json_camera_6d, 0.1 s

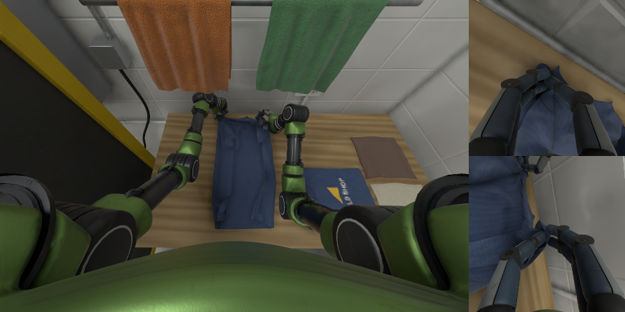R 138 -203 807, -40 -47 79, 9 -88 -47, 0, tips 0 -8 147, 12 7 147, -12 7 148. L -80 -240 946, 0 24 97, 91 -40 10, 0, tips 0 5 145, 12 -4 146, -12 -6 145. Base. Head 0 62. Camera 1550, 0 -47 -88
{"right": {"position": [0.138, -0.203, 0.807], "rotation": [-0.914, 0.115, -0.389, 0.092, -0.875, -0.475], "gripper": 0.000, "thumb": [0.000, -0.008, 0.147], "index": [0.012, 0.007, 0.147], "middle": [-0.012, 0.007, 0.148]}, "left": {"position": [-0.080, -0.240, 0.946], "rotation": [-0.417, -0.882, 0.219, 0.909, -0.404, 0.101], "gripper": 0.000, "thumb": [0.000, 0.005, 0.145], "index": [0.012, -0.004, 0.146], "middle": [-0.012, -0.006, 0.145]}, "base": [0.000, 0.000, 0.000], "head": [0.001, 1.081]}

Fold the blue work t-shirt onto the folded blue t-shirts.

{"right": {"position": [0.109, -0.199, 0.817], "rotation": [-0.929, 0.130, -0.347, 0.045, -0.890, -0.454], "gripper": 0.000, "thumb": [0.000, 0.013, 0.136], "index": [0.012, -0.009, 0.140], "middle": [-0.012, -0.010, 0.139]}, "left": {"position": [-0.080, -0.240, 0.946], "rotation": [-0.417, -0.882, 0.219, 0.909, -0.404, 0.101], "gripper": 0.000, "thumb": [0.000, -0.027, 0.123], "index": [0.012, 0.021, 0.131], "middle": [-0.012, 0.017, 0.132]}, "base": [0.000, 0.000, 0.000], "head": [0.001, 1.081]}
